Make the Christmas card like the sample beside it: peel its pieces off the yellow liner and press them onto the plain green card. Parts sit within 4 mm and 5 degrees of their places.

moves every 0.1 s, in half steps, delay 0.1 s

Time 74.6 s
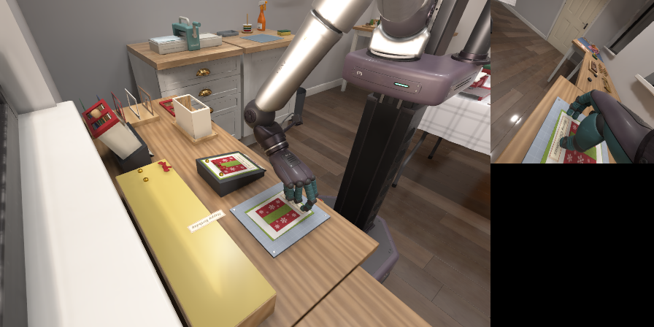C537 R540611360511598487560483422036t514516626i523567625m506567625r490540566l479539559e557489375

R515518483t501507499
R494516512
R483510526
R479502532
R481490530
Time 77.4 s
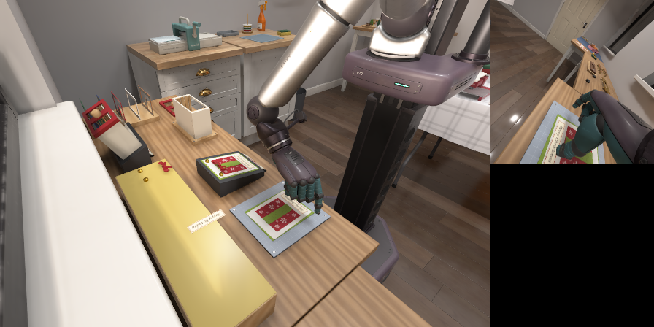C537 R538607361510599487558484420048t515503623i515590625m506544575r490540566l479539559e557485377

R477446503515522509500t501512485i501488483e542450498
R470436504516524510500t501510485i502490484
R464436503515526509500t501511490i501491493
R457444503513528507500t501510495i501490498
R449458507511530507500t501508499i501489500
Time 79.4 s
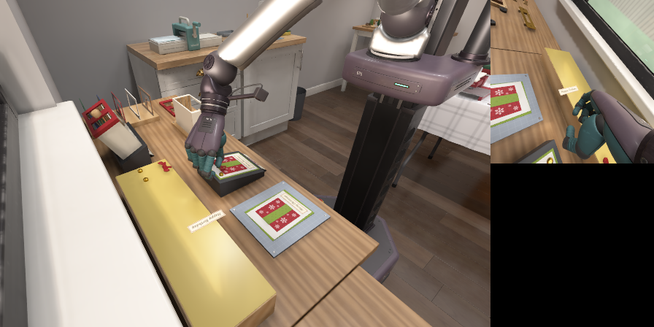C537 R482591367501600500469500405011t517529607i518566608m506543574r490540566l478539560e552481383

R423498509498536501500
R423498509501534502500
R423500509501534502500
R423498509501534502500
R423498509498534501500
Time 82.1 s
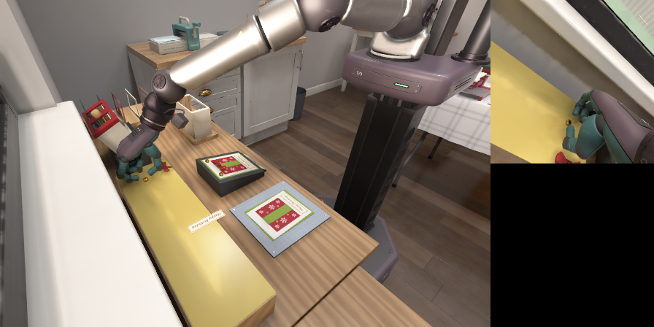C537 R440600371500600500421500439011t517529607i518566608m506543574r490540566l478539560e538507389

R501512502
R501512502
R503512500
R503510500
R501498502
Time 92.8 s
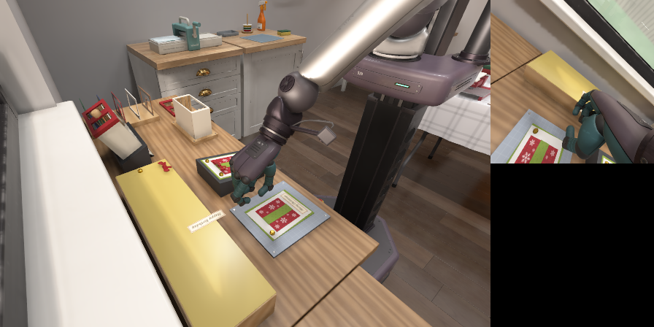C537 R504592349500600500421500439011t517529607i517566608m506543574r490540564l478539559e583475369

R386490549e408512532
R381496553e407526530
R380498554e411534529
R380498554e412542531
R380498554e416546533
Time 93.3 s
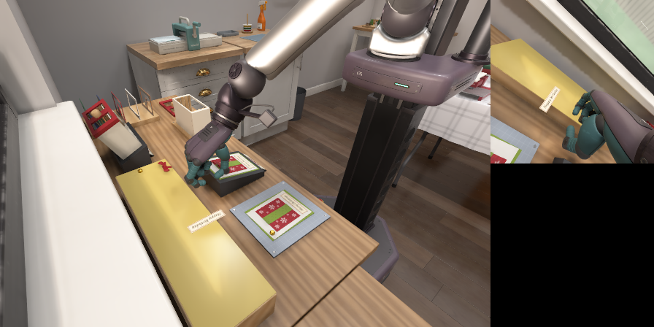C537 R478591360500600501421500438011t517528606i517566608m506543574r490540566l478539559e563480376

R380498554
R380498554
R381498553
R383498552
R390504548
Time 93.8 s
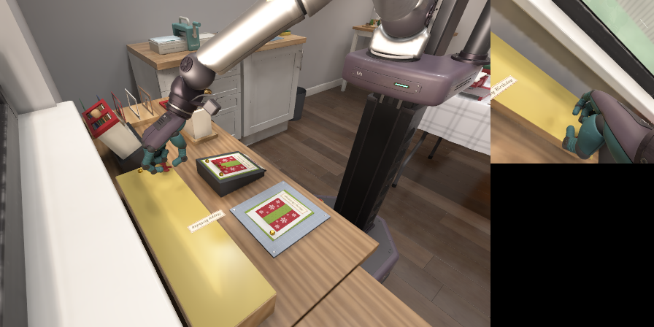C537 R452591371500600501421500438011t517528606i517566608m506543574r490540566l478539559e546491384

R402510544
R420520538
R438524528
R458522521
R474516513
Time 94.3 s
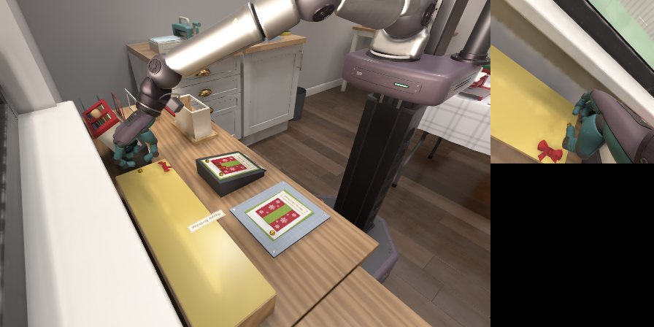C537 R435595378500600501421500438011t517528606i517566608m506543574r490540566l478539559e534505394

R488510507500500500500
R494504502
hold
hold
R501498502
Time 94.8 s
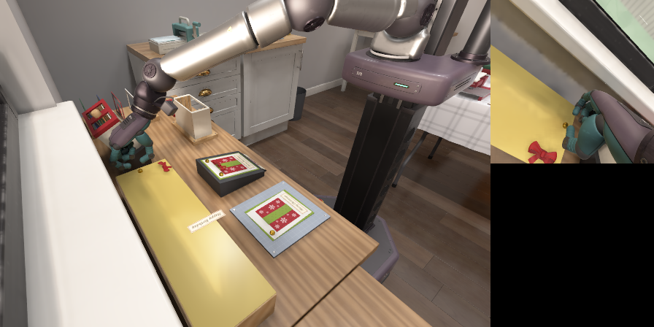C537 R433596379500600501421500438011t517528606i517566608m506543574r490540566l478539559e533508396

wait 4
R503498500
hold
hold
R504500502
R504504502
R504510502
R504512502
R502512503
R502512503
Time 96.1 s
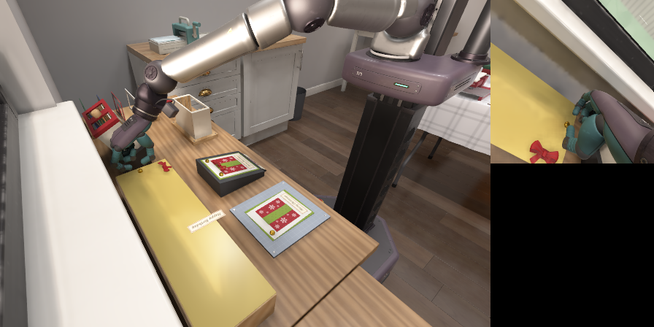C537 R433598379500600501421500438011t517528606i517566608m506543574r490540566l478539559e533509396

R502512503
R504512502
R504512502
R504514502
R501514502
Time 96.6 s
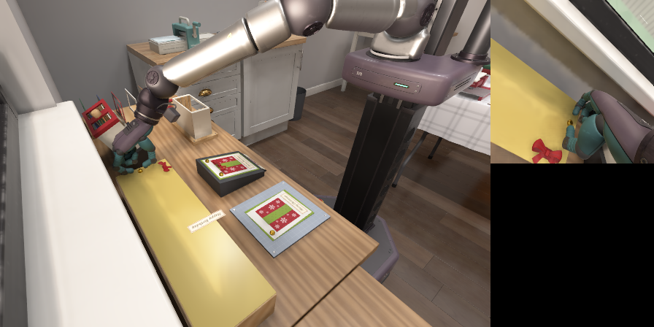C537 R434601379500600501421500438011t517528606i517566608m506543574r490540566l478539559e532510396

R501512502
R501508502498502501500
R501498502500500500500
R501498502500500500500i500500501
hold
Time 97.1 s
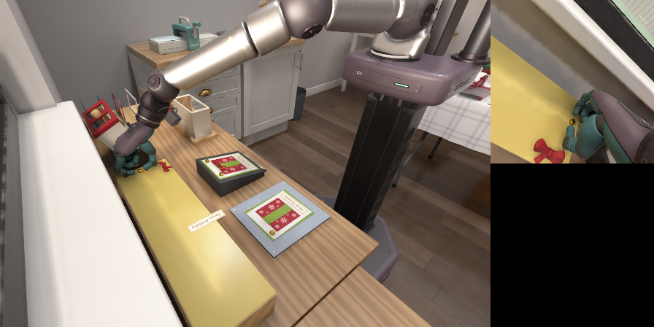C537 R433603379500600500421500439011t517529606i517566607m506543574r490540566l478539559e532511397

hold
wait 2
Rt500504500i500496501
Rt500505500
Ri500495500
Ri501495500
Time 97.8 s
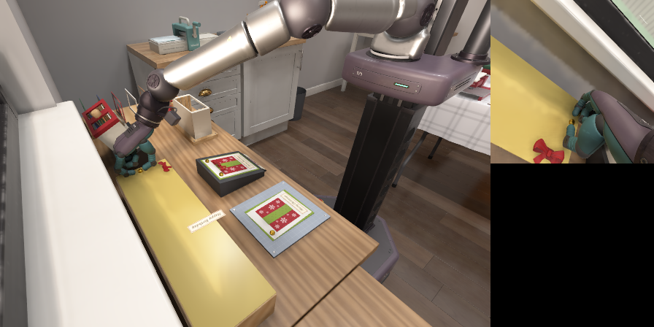C537 R433602379500600500421500438006t517532606i518562608m506543574r490540566l478539559e532511397

Rt501498500i501495500
Rt500496500i500495500
Ri500495500
Rt500498500i500495500
Rt500501500i500499500
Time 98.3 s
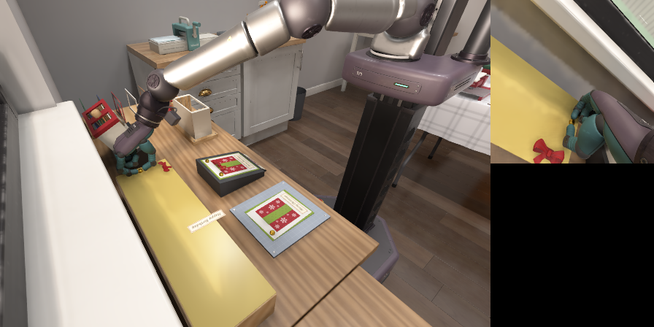C537 R433602379500600500421500438005t517529606i519556608m506543574r490540566l478539559e532511397

R504500502t500504499i500498498m500500499r500500499l501500499
Ri501497497m500500497r500500497l501500497
Rt501504498i501496498
Rm500500497r500500497
Rt500503499m500500497r500500497l500500498
R501500502m500500497l500500498
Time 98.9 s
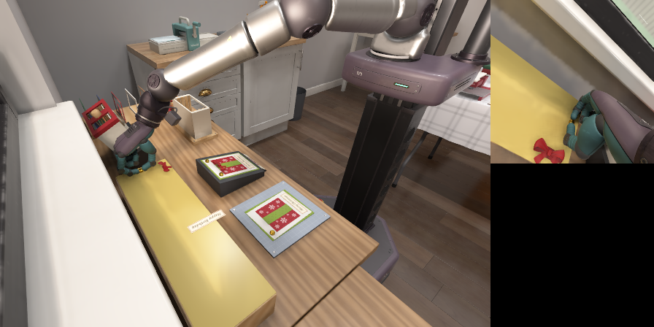C537 R434602379500600500421500438002t518533606i519556608m506543571r490540562l479539557e532511397

Rm500500497r500500497l501501498
R501502502m500500497l501501498
hold
Rm500501498r500501498l500501498
hold
hold
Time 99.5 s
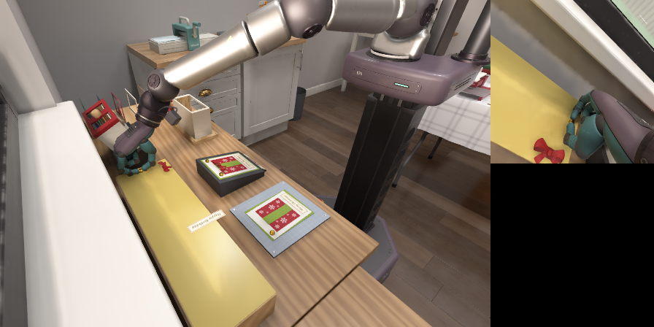C537 R434602379500600500421500438002t518533607i519556608m506544565r490541558l479541552e532511397

R501498502m500500499r499502499
R501496502
R501488502
R503478500
R512466499
R523460494
R550464486
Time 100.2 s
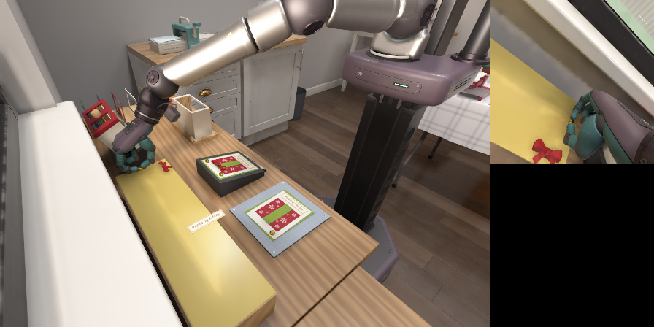C537 R434599379500600500421500438002t518533607i519556608m506544565r490543557l479541552e534507395

R578472479
R606484470
R624494466
R631500463
R634502463
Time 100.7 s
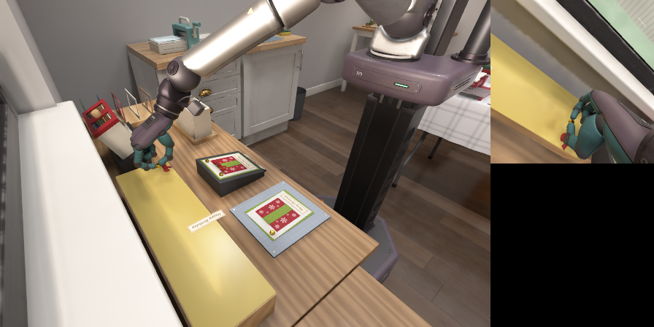C537 R453594374499600500421499439002t518533607i519556608m506544565r490543557l479541552e546490384

R634502463499500498500
R632502464
R632502464e583458460
R628504465e586470458
R619514470e581486457
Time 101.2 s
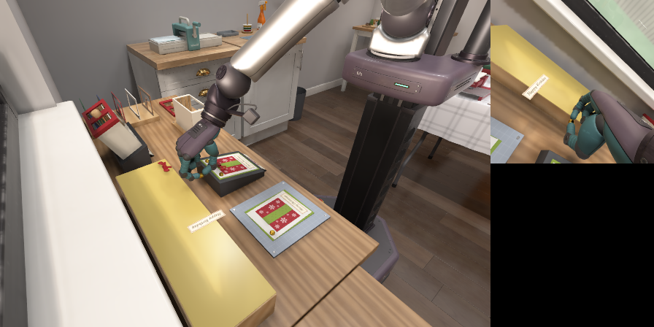C537 R482595365499600499421499439002t518533607i519556608m506544565r490543557l479541552e564479376

R601528474e569504458
R582548478e552530456
R566566484e541552455
R551572488e532564457
R544572491500502500500e527568463
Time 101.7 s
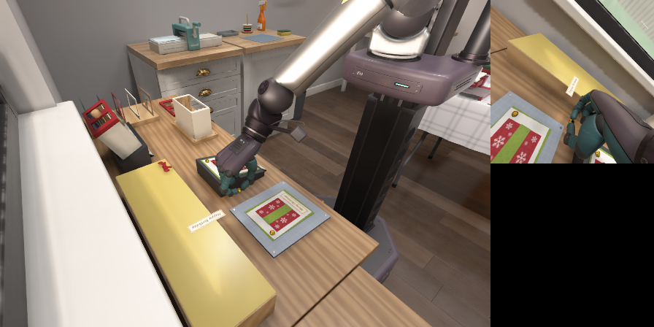C537 R502604359500600500421500439002t518533607i519556608m506544565r490543557l479541552e576485366

R532558492e522554473
R525542496e514542482
R513522497e505524491
Re503512495
R501502502
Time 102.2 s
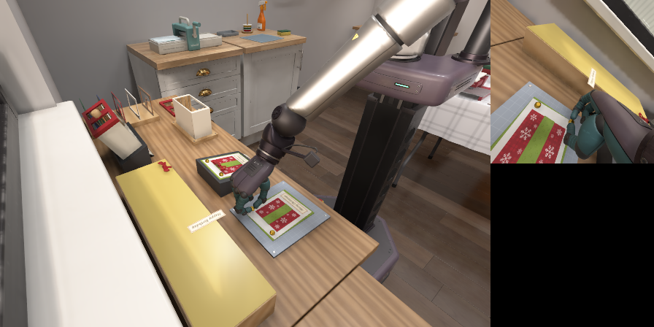C537 R507614358500600500421500439002t518533607i519556608m506544565r490543557l479541552e579493362

hold
hold
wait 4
R498506504
R498512507
R498516507
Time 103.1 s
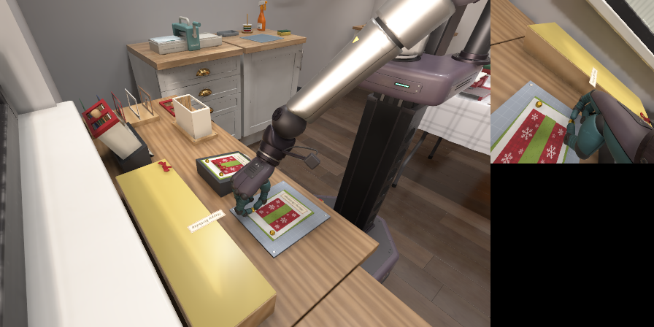C537 R507615358500600500421500439002t518533607i519556608m506544565r490543557l479541552e579495362

R498514504
R500512503
R500510503t499501499
Rt500500499i500499499
Rt500499500i500501500
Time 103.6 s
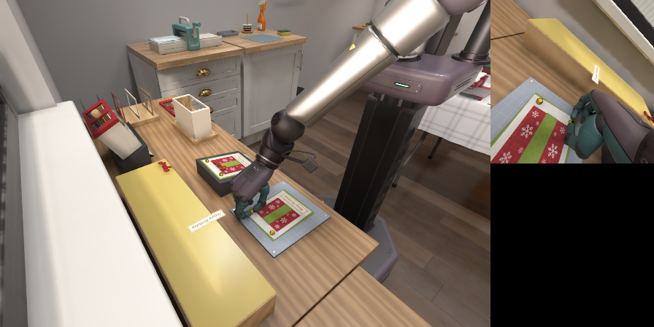C537 R507618358500600500421499439002t518533606i519556608m506544565r490543557l479541552e578497362

Rt500496501i500503500
Ri500504501
Ri500503500
R501498502t500497501
R501492502t500497501i499502500
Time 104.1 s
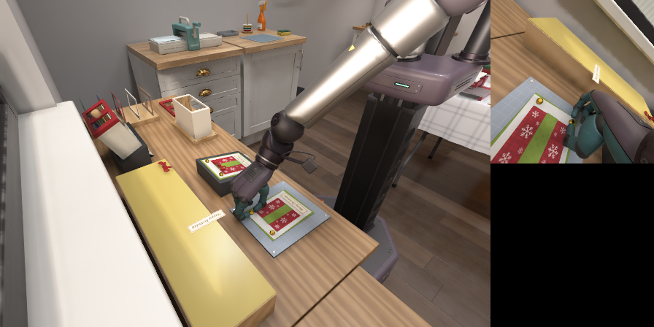C537 R507618358500600500421500439006t518531606i519560608m506544565r490543557l479541552e578497362

R501484504t500497501i500501500
R501482504i500501501
Rt500502500i500501500m500499505r500498503l500499502
Rt500503500m500500506r500498504l501497503
Rt500505500i500495500m500500509r500498508l500498507
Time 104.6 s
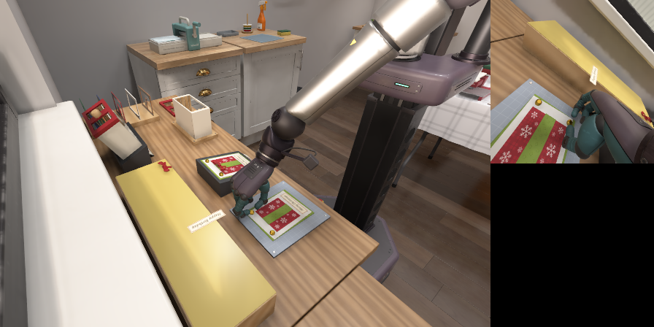C537 R507616359500600500421500439007t518530607i519561608m506543569r490541559l478540554e578495362

Rt500505499i500495500
Ri500495500
Rt499503500i500495500m500500501r500500502
Ri501495500
Rt500502500i501495500l501500500
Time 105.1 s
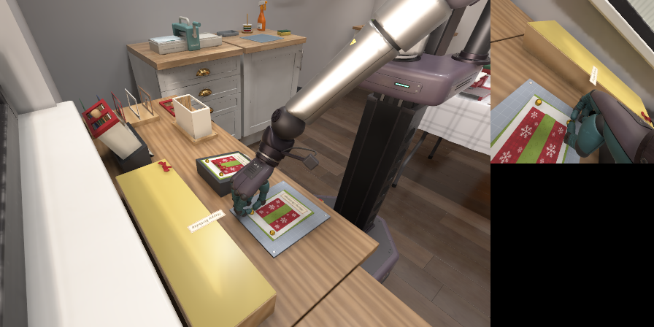C537 R507616359500600500421500439000t517536607i519554608m506543574r490540566l478539559e578495362

Rt500503500
Rt500503500
R500500503t500504500
R500506503t500505500
R500510503t500501499i500499499
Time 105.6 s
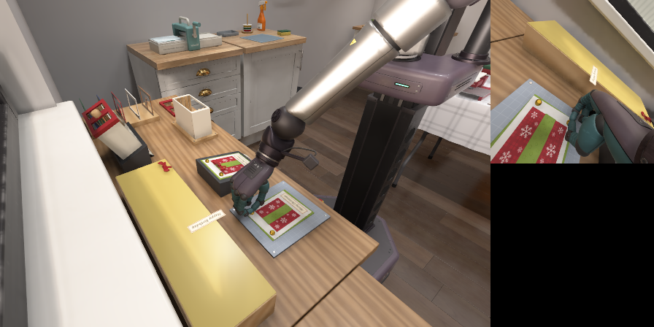C537 R507616359500600500421500439000t517540607i519552609m506543574r490540566l479539559e578495362

R501514502t500502498i500497498m500500498r500500498l500500499
R501516502t501503497i501495497m500500497r500500497l500500497
Rm500500497l501500497e502516496
R501510502t501504499m500500497r500500497
R501498502502498499500m500500497r500500497l501501497
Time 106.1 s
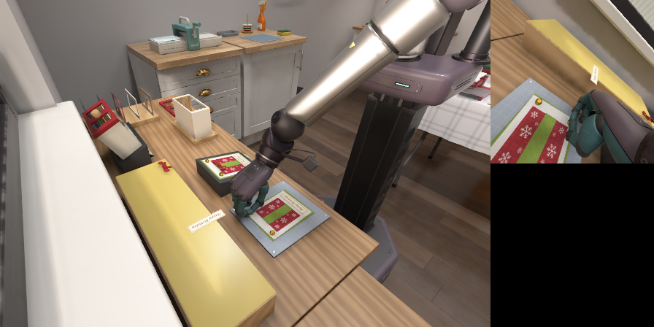C537 R507617358499600499420499439000t517539605i520550606m506544571r490540563l479539557e578496362

R502486503m500500497
R502484503i500497499m500500497r500500497
Rm500500497r500501497l500501498
R500492503m500500497
Rm500501498
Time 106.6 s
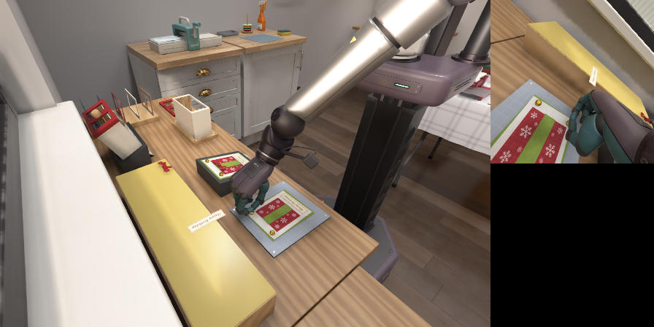C537 R507615358500600500421500439000t517540606i520550607m506544566r490541559l479541553e578494362

Rm500501498r500501499l500501499
R500496503
R497484505t501500500i500502500m500500502r500501501l500500501
R491468507t500493501i498511501m500500506r500499504l500500503e495476509
R481440512t500488501i498515500l500499504e489452521
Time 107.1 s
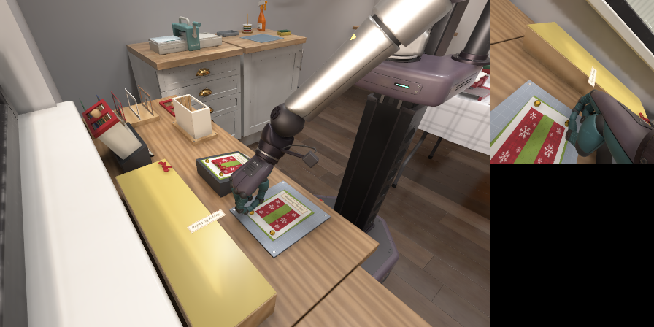C537 R506613359500600500421500439000t518538606i519554607m506544567r490541559l478541553e578492363

R473418514t500489500i498514500m500500506r500497504e486426534
R465402517t500492500m500500502r500499503l500499502e480412546
R456402522m500499504l500500502e474414554
R441420531e461436554
R423444538r500501502l500500502e446464551
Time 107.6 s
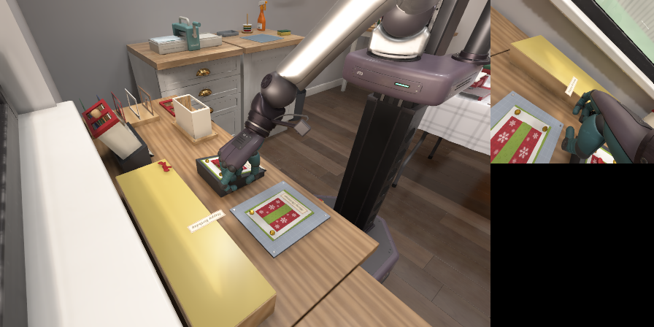C537 R498594362500600500421500439014t518526606i517568608m506543574r490539564l478540558e574475372

R406470546e431494544
R395486547l501499502e423516538
R390496551l501499501e420530535
R390500551e420540535
R390500554e424544537
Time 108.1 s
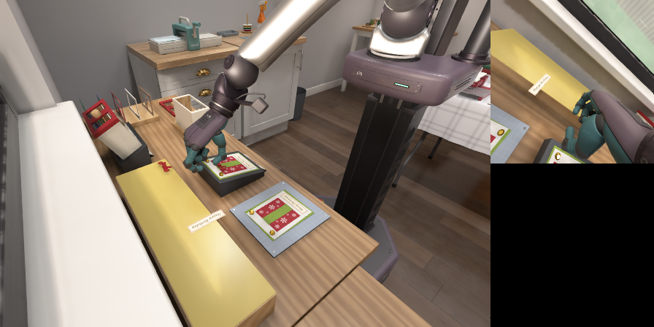C537 R476591372500600500421500439014t518526606i517568608m506543575r490540566l479539560e558477381

R391500553e427548537
R396502549e432552536
R403508546e436556535
R421518539498500501500
R439524530
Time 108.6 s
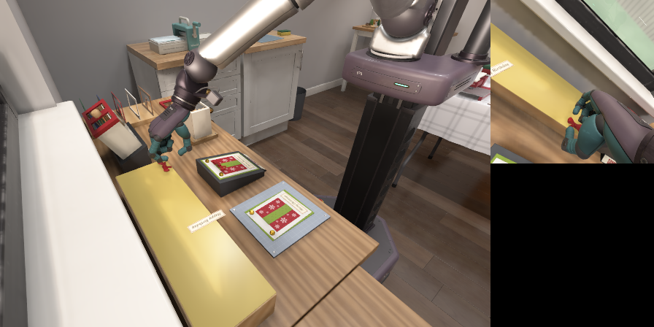C537 R454592382501600500421501439014t518526606i517568608m506543575r490540566l479539560e543488389

R460524521
R476518511
R489510506
R497504502
hold
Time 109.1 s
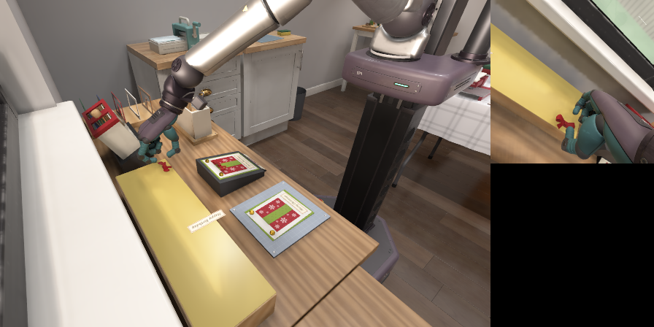C537 R448596385500600500421500439014t518526606i517568608m506543575r490540566l479539560e539494392

R501500502
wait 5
R503498500
hold
hold
R501500502
R501504502
R501508502
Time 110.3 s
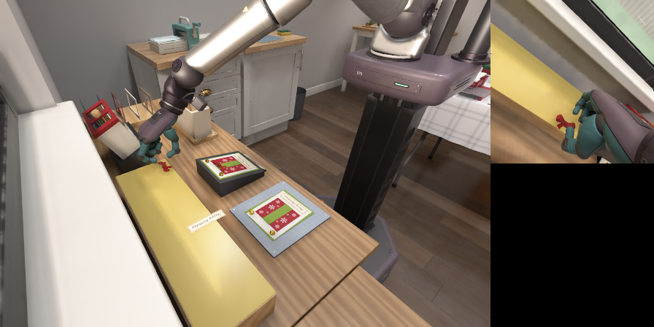C537 R448597385500600500421500439014t518526606i517568608m506543575r490540566l479539560e539494392

R502512499
R502512499
R503512500
R501510502
R501510502
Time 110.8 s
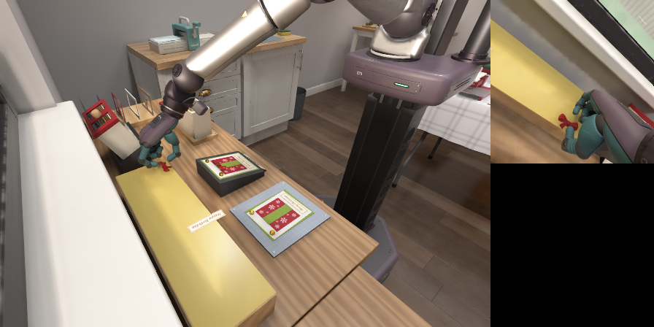C537 R448599384500600500421500439014t518526606i517568608m506543575r490540566l479539560e538496392

R501510502
R501510502
R501510502
R501510502
R503512500
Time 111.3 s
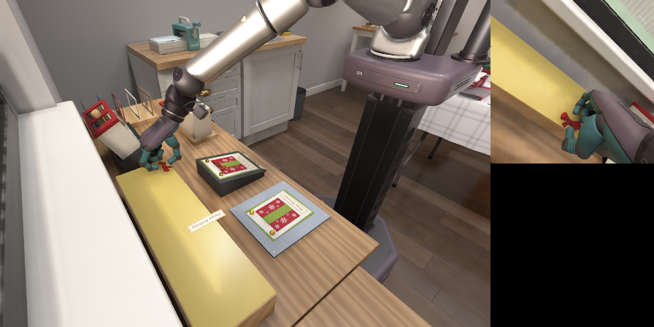C537 R448602385500600500421500439014t518526606i517568608m506543575r490540566l479539560e537498392

R503512500
hold
R501498502
hold
Ri499500501
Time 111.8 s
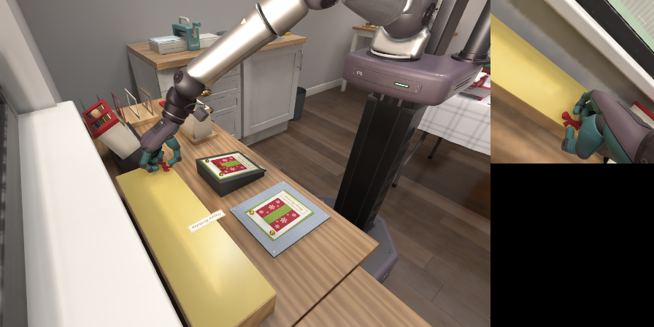C537 R448603384500600500421500439014t518526606i518567607m506543575r490540566l479539560e537498392

Rt499500500
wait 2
Rt500505500i500495501
Rt501505500
R504500502i501495500
Ri501495500
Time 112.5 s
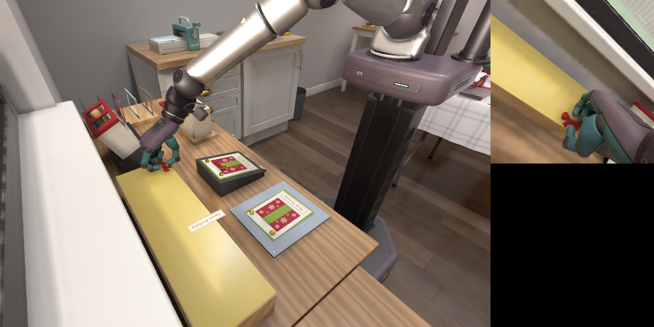C537 R448602385500600500421500439008t517530606i518563608m506543575r490540566l479539560e537498392

R503500500t500501500i501495500
Rt500502500i500495500
Rt500503500i500497500
Rt500500499i500499499m500500499
Rt501503498i501497498m500500497r500500498l500500498
Rr500500497
R501500502i500496499m500500497l501500497
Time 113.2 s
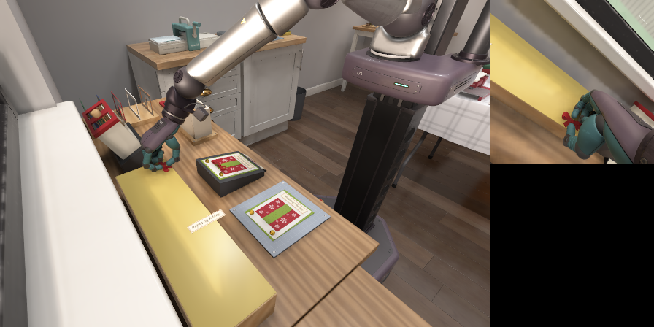C537 R448603384500600500421500439003t518533606i519558607m507543572r490540564l479539558e537498392

Rt500503499i500496499m500500497r500500497
Rm500500497r500500497l501500498
R501502502m500500497l500500498
Rm500500497r500500497l500500498
hold
Rm500500497r500501498l500501498
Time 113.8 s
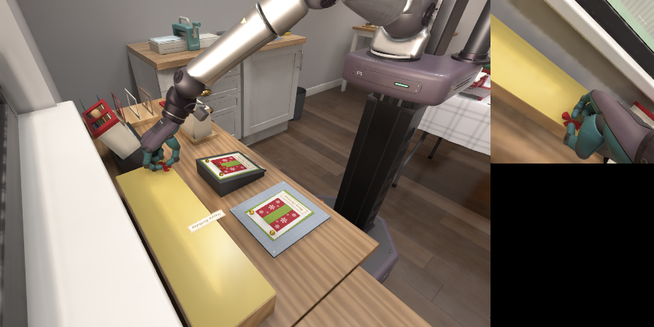C537 R448602384500600500421500439002t518533606i518558608m507544566r491540559l479540554e537498392

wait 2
R501498502m500501499r499501499l500501499
R501496502
R501488502
R503480500
R507468499
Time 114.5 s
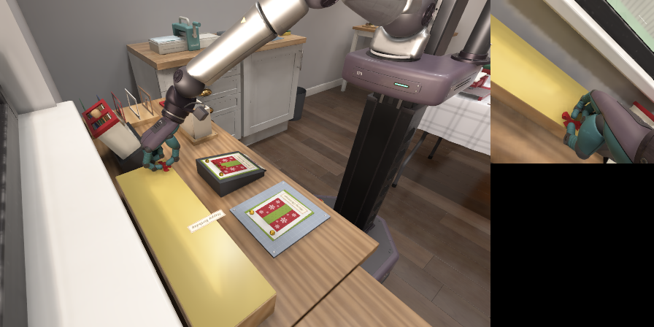C537 R448601384500600500421500439003t518533606i518558608m507544564r490541558l478541552e538497392

R516462495
R538464483
R562470469
R588482456
R604492448502500499500
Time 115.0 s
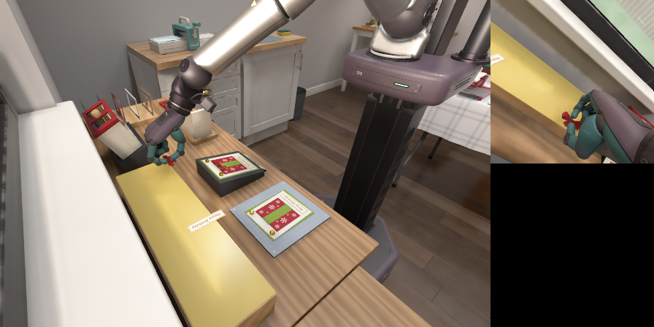C537 R457595380500600499421499439003t518533606i518558608m507544564r490541558l478541552e545488388

R613500444
R615502442e574460455
R615502442e577466455
R615502442e579472455
R616502444
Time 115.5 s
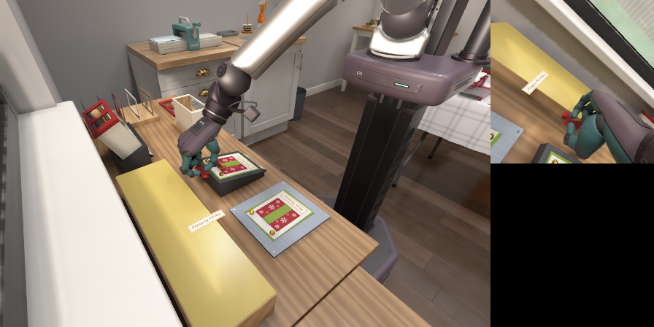C537 R482595367500600500421500439003t518533606i518558608m507544564r490541558l478541552e561479378

R615502445
R607510449
R595522453e575508459
R578542464
R563556470
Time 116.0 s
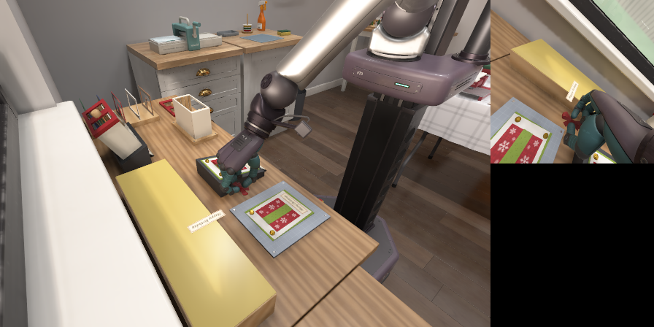C537 R504598356500600500421500439003t518533606i518558608m507544564r490541558l478541552e578478369

R551564478
R544564481
R533552487
R523536490t499502499i501495497r500501499
R512520496
